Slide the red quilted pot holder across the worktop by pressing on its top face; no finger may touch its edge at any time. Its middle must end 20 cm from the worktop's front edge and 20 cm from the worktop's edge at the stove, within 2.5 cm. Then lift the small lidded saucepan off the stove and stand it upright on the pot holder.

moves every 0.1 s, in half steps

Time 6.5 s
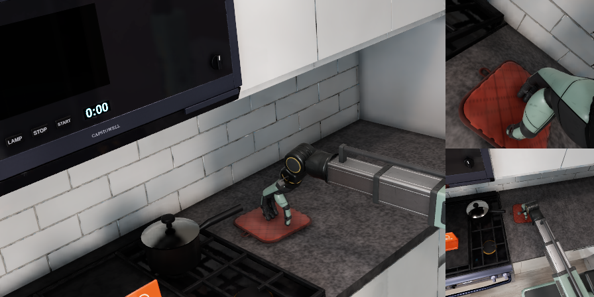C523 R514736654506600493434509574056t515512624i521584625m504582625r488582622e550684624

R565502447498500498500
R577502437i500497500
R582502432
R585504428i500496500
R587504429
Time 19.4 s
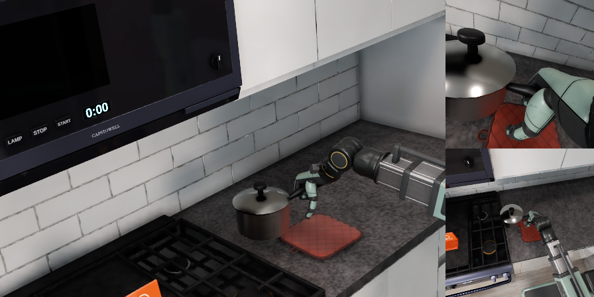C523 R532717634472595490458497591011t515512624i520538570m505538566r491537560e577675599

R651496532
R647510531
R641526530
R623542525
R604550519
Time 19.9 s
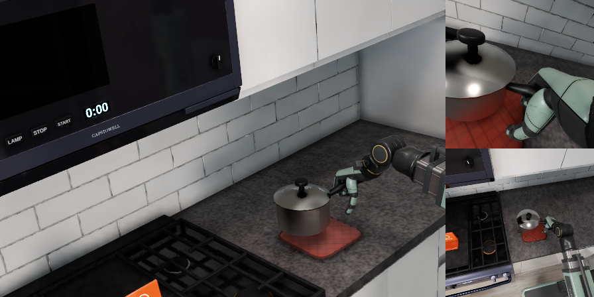C523 R557721640472595490458497591011t515512624i520538570m505538566r491537560e601678602

R577552514
R553548510
R531538506
R516526501
R508514500
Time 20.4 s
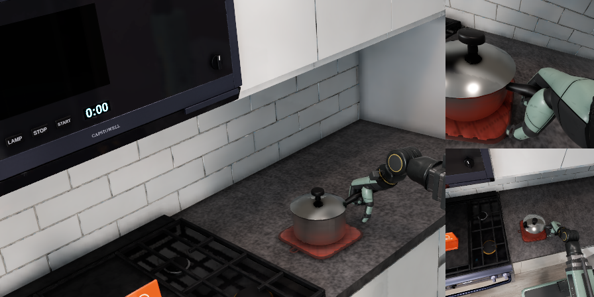C523 R568731642472595490458497591011t515512624i520538570m505538566r491537560e610686602

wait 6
R499492496
hold
hold
hold
R498498498
R498500498
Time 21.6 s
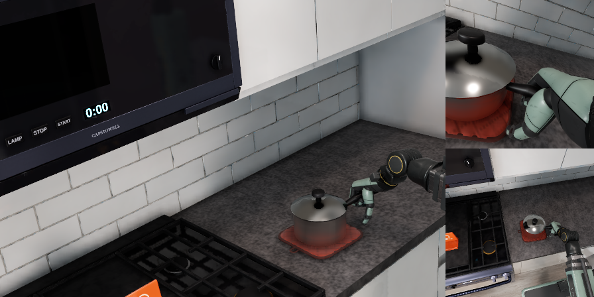C523 R568731642472596490458497591011t515512624i520538570m505538566r491537560e611687602

hold
hold
hold
R498500498500500500500i500500498m500501499r500501499
Ri500499500m500500499r500500499
Rt500499500i500500501m500501500r500501500
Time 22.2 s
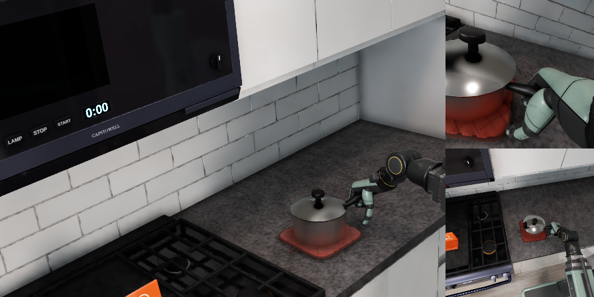C523 R568732642473596490458497591011t515511624i520538572m505537567r491536561e610687602

Ri500501500m500501500r500501500
Rt500498500m500502500r500502500
Rt500497500i500501502m500501503r500501503
Rt500492500i501508534m500510535r498508537
Rt500489500i502537550m500533551r496539557
Rt500487500i501550542m499550546r499545548
Rt500488500i500544519m499536522r499541523
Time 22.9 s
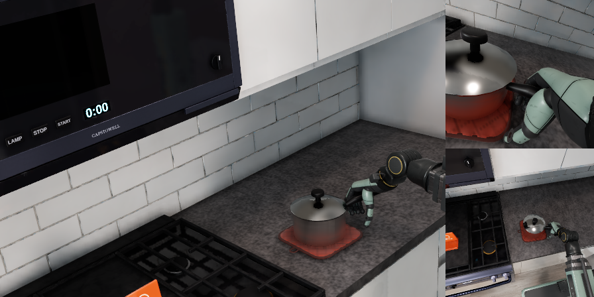C523 R568732642472596490458497591054t515499624i522570621m505567618r489566616e610687602

Rt500490499i499524504m499524506r499526505
Rt500495499i500511501m500514502
Rt500499500i500505500m500512502r500511500
Rt500501500i500503500r500506500
Rt500502501m500503500r500504500
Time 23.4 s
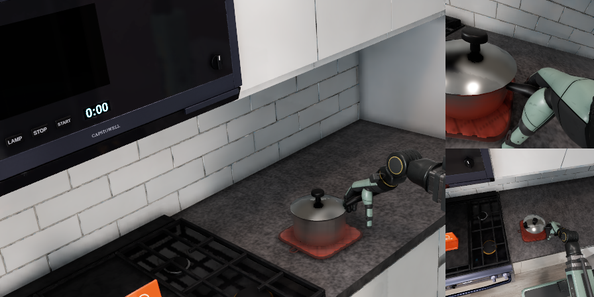C523 R568732642472596490458497591090t515491624i521595625m504596626r488595621e610687602

Rt500502501
Rt500503500
Rt500503500r500501500
R500492498t500503500
R504482499
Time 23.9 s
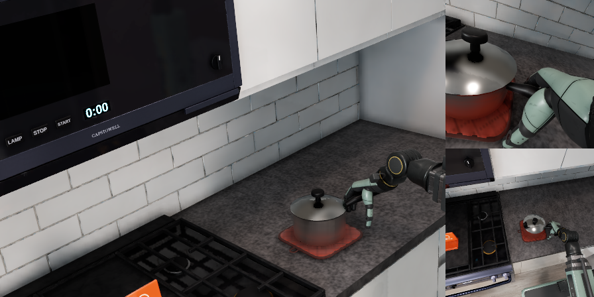C523 R568732642472596490458497591086t515495624i521596625m504597625r488597621e610687602

R510464502t500502500
R515444505
R523418508
R531392510
R546380513
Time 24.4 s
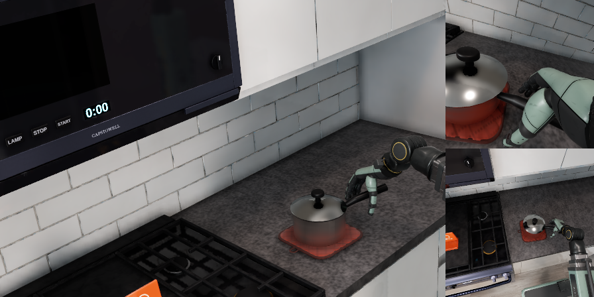C523 R572721643472595490458497591084t515497624i521596625m504597625r488597621e613678603

R568380517
R586390520
R598400522
R592416521
R576436516
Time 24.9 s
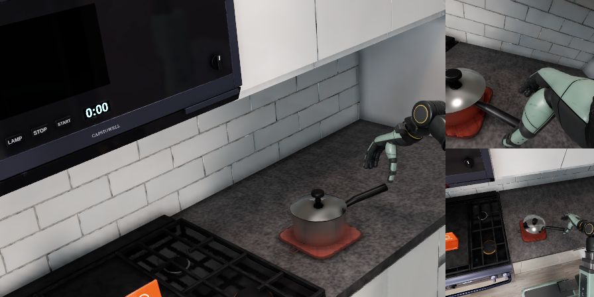C523 R587700647472595490458497591084t515497624i521596625m504597625r488597621e625662607

R553456510
hold
R512488502
hold
hold
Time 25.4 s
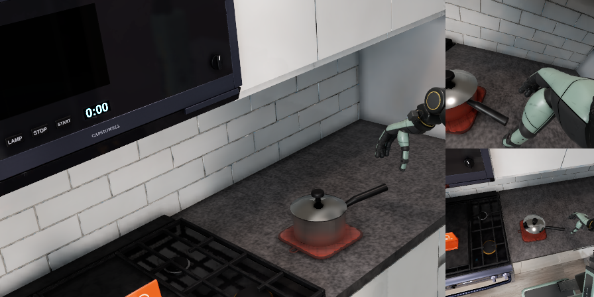C523 R594694649472595490458497591084t515497624i521596625m504597625r488597621e630658608

hold
hold
hold
hold
hold
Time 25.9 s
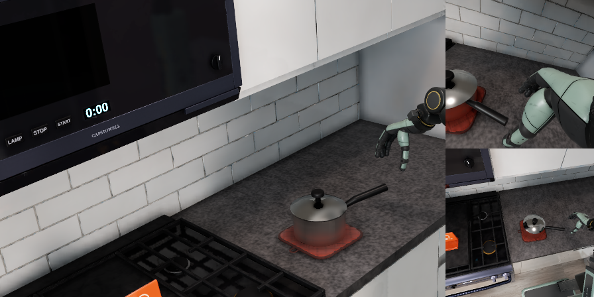C523 R594694649472595490458497591084t515497624i521596625m504597625r488597621e630658608

hold
hold
hold
hold
hold
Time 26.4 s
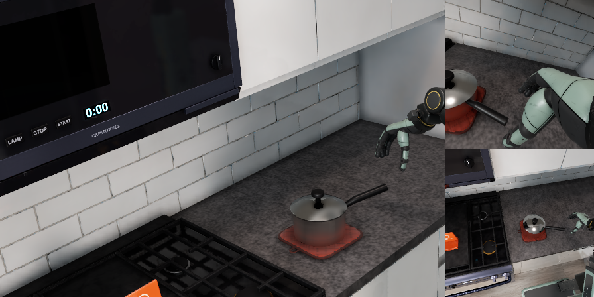C523 R594694649472595490458497591084t515497624i521596625m504597625r488597621e630658608

done
